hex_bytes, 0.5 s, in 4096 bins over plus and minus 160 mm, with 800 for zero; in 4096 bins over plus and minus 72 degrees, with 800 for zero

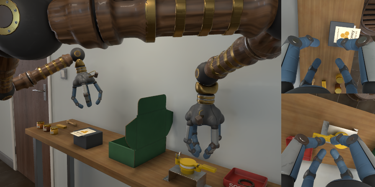R 231 321 777, 0 100 0, -34 0 94, 29, tips 0 -24 178, 24 -2 178, -2 24 178, -24 3 178. L -284 252 1258, 25 96 -11, 15 -15 -98, 69, tips 0 44 179, 44 0 178, 0 -44 178, -44 0 179. Base. Camera 1317, 0 15 99, 100 -3 0

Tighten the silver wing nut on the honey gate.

9D8B928247FE80C1D3D6E8007F080080080080080980980D7FC7EC80D8007FA803800800800A54800800800800800800800800800800800800800800800
